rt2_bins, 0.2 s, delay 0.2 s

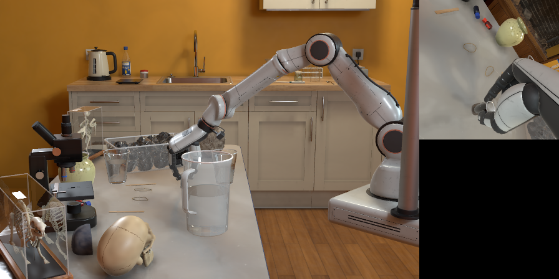R 748 262 52, 20 -17 -96, 62 78 -1, 10, tips 21 42 177, 22 85 179, 9 62 98, -14 57 87, -30 57 78. Camera -760 1622 604, 70 -69 -20, -70 -71 0

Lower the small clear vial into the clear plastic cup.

0 128 128 134 128 128 128 255 128 128 128 128 128 128 128 128 125 128 129 126 128 129 126
